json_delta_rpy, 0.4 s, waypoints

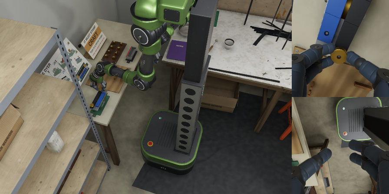R 195 -77 1051, 0 0 -100, -100 -1 0, 27, tips 0 -22 146, 12 21 147, -12 22 146. L 508 129 874, -2 0 -100, 96 29 -2, 16, tips 0 17 145, 12 -16 146, -12 -17 146. Base. Camera -238 1089 2369, 23 -54 -81, -94 -34 -4

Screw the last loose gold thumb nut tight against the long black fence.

{"right": {"position": {"x": 0.3, "y": -0.3, "z": -0.4}, "rotation": {"roll": -0.3, "pitch": 0.2, "yaw": 0.0}, "thumb": {"thumb_x": 0.0, "thumb_y": 0.6, "thumb_z": -0.5}, "index": {"index_x": 0.0, "index_y": -0.4, "index_z": 0.2}, "middle": {"middle_x": 0.0, "middle_y": 0.8, "middle_z": 0.2}}, "left": {"position": {"x": 0.5, "y": -0.6, "z": 1.0}, "rotation": {"roll": -0.3, "pitch": -1.1, "yaw": -20.0}, "grip": 0.01, "thumb": {"thumb_x": 0.0, "thumb_y": -11.6, "thumb_z": -4.5}, "index": {"index_x": 0.0, "index_y": 9.4, "index_z": -3.5}, "middle": {"middle_x": 0.0, "middle_y": 7.9, "middle_z": -2.5}}, "base": {"forward": -0.9, "left": -0.1, "turn_left": 0.0}}
